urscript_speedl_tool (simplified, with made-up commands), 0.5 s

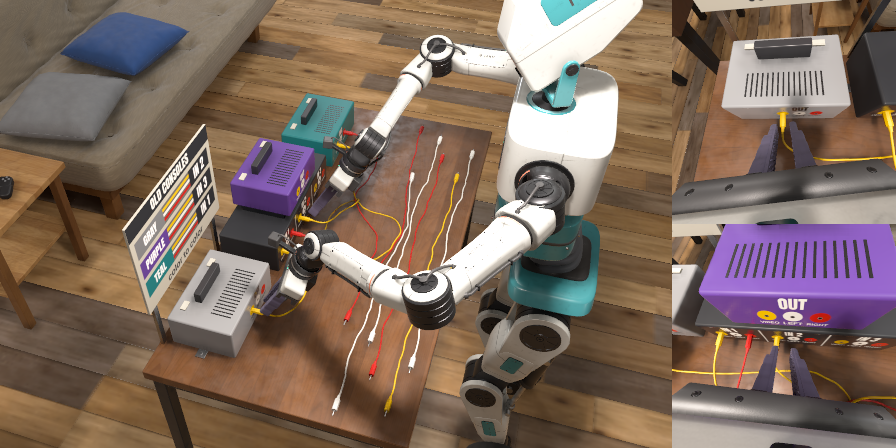R -60 1265 1359, -53 85 3, 32 17 93, 22. L -166 1266 1030, -50 86 9, 17 0 98, 22. Base. Camera 1343, 0 70 72, 100 1 0

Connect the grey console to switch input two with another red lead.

right: speedl(in_tool([-0.029, 0.199, -0.101, -0.34, 0.05, 0.47]), a=5)
right: rq_move(212)
left: speedl(in_tool([-0.054, 0.021, -0.075, 0.25, 0.00, -0.44]), a=5)
left: rq_move(211)
set_base([0.000, 0.000, 0.000])
